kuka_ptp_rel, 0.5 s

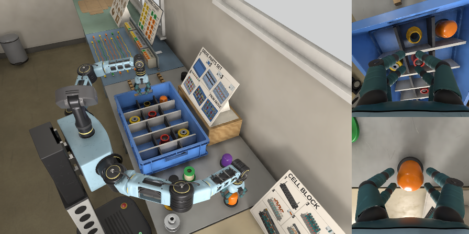R joints 101 60 -115 65 102 -78 15, 531 -473 58, 0 0 -100, 98 -21 0, 62, tips 18 -39 131, 19 39 131, -19 39 131, -19 -40 131. L joints 111 60 -102 88 -80 96 2, 507 343 190, 0 0 -100, 90 -43 0, 19, tips 19 17 131, 19 -18 131, -19 -17 131, -19 18 131. Torso joints 631. Base. Camera -63 -874 1241, 40 60 -69, 82 -57 -1

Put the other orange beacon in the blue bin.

R: PTP_REL {A1 -0.34, A2 0.03, A3 0.05, A4 0.07, A5 -0.06, A6 0.30, A7 0.06}
R: GRIP(39.1)
R: SET_thumb({thumb_x 0.0, thumb_y 12.0, thumb_z 0.0})
R: SET_index({index_x 0.0, index_y -12.4, index_z 0.0})
R: SET_middle({middle_x 0.0, middle_y -12.3, middle_z 0.0})
R: SET_ring({ring_x 0.0, ring_y 12.3, ring_z 0.0})
